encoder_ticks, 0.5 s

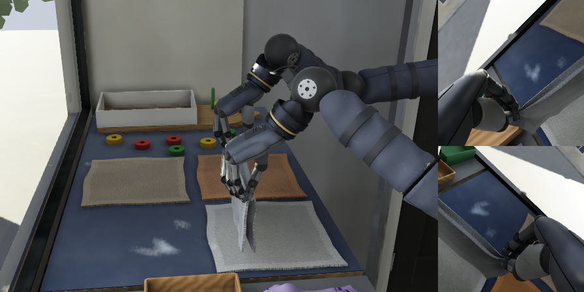R joints 76 13 -49 71 42 -87 31, 694 -67 1103, 0 2 -100, 98 18 0, 1, tips 16 35 125, 22 52 126, 4 51 126, -13 47 121, -28 49 109. L joints 76 22 -50 75 47 -86 31, 693 129 1103, 0 -2 -100, -99 14 0, 0, tips 13 -39 125, 18 -54 126, 4 -53 126, -12 -47 122, -28 -49 109. Torso joints 723. Base. Camera 804 941 1544, -7 -91 -40, -100 7 1
2909,2201,1491,2859,2526,1061,2398,1,16,35,125,22,52,126,4,51,126,-13,47,121,-28,49,109,2910,2299,1476,2903,2578,1070,2395,0,13,-39,125,18,-54,126,4,-53,126,-12,-47,122,-28,-49,109,723,0,0,2048

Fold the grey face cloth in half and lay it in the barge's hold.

2910,2198,1490,2849,2526,1065,2393,0,18,66,110,19,32,117,5,42,121,-12,47,121,-28,49,109,2911,2296,1475,2893,2578,1073,2391,0,18,-71,109,20,-35,118,5,-43,121,-12,-47,122,-27,-49,109,723,-133,0,2049
